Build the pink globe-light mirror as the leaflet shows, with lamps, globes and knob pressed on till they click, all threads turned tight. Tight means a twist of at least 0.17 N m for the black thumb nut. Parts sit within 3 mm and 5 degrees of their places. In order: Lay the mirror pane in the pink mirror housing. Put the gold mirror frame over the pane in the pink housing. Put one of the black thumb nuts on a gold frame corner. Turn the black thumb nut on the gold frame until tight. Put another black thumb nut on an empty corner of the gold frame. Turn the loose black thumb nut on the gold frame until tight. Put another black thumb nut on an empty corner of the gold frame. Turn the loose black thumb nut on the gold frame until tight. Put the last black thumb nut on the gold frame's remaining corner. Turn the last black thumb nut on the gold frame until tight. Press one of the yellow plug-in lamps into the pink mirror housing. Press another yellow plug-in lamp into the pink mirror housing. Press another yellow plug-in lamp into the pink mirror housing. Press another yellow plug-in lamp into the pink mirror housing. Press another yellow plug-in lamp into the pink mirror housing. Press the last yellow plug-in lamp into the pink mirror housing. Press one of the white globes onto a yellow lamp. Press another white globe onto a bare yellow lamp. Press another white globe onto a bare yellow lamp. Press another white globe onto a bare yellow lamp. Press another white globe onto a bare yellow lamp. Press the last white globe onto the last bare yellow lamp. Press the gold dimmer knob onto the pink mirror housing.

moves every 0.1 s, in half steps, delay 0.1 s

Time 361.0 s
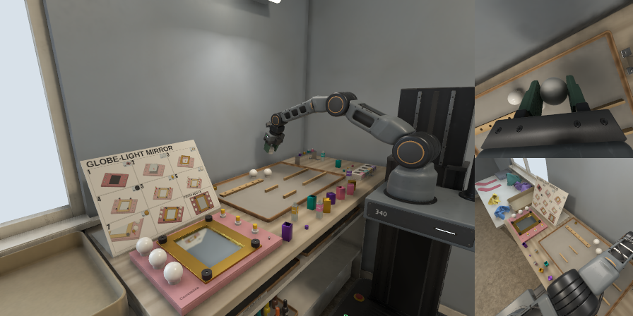C515 R545582595480590538588500547042e604517510

B552499484
B559499482
B563499482
B563499480
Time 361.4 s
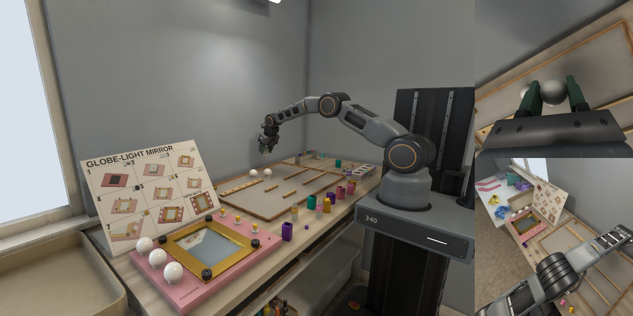C515 R534582585482590539591500543042e589517497

B560499481
B553499484
B543499487
B531500492
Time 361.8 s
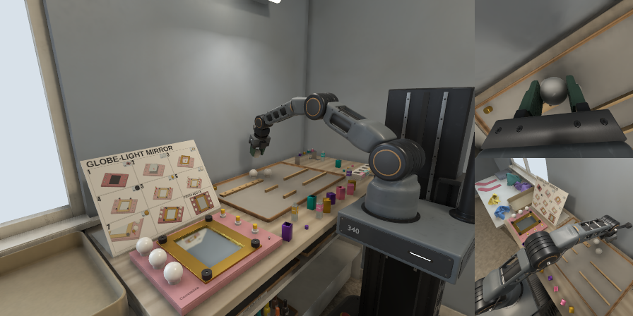C515 R522582575484590540593500538042e574517485

B517500496
hold
hold
hold
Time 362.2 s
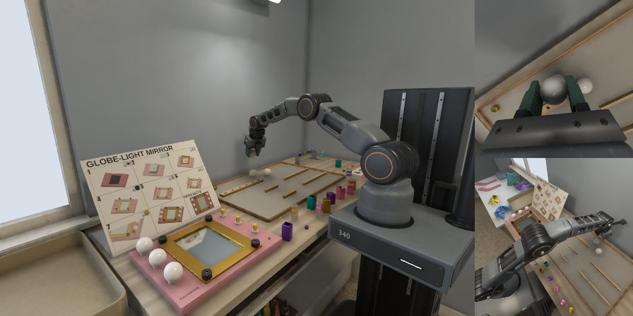C515 R519582573484590540593500536042e571517483

hold
hold
hold
R492500479500488500500
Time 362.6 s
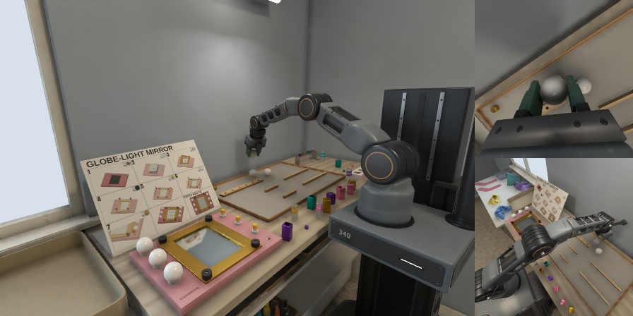C515 R519582573484590540593500536042e571517483

R484500455500474500500
R476498428500460500500
R470498410500450500500
R465498397500444500500
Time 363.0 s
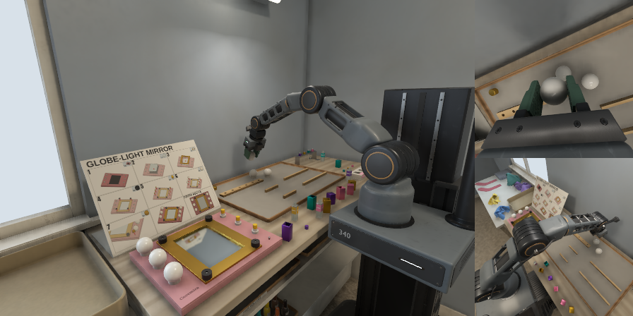C515 R516582562476590536583500555042e571510479

R465500393500440500500
R464500391498438500500
R466500391498438502500
R466498391498440502500
